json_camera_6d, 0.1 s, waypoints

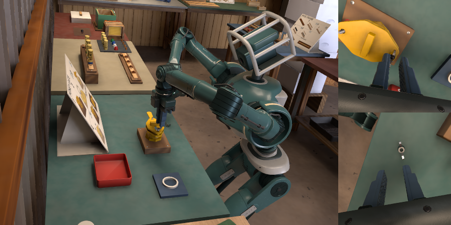R -9 -2 1577, -11 88 46, -59 31 -75, 28. L -34 38 1340, -11 88 47, 50 46 -74, 16. Base. Camera 787, 12 -88 -46
{"right": {"position": [-0.009, -0.002, 1.577], "rotation": [0.803, 0.353, -0.481, -0.586, 0.314, -0.747], "gripper": 0.028}, "left": {"position": [-0.034, 0.038, 1.340], "rotation": [0.858, -0.151, 0.492, 0.502, 0.455, -0.736], "gripper": 0.016}, "base": [0.000, 0.000, 0.000]}

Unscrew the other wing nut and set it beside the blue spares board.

{"right": {"position": [-0.008, -0.002, 1.578], "rotation": [0.802, 0.353, -0.482, -0.587, 0.312, -0.747], "gripper": 0.028}, "left": {"position": [-0.039, 0.036, 1.340], "rotation": [0.857, -0.150, 0.493, 0.503, 0.456, -0.735], "gripper": 0.026}, "base": [0.000, 0.000, 0.000]}
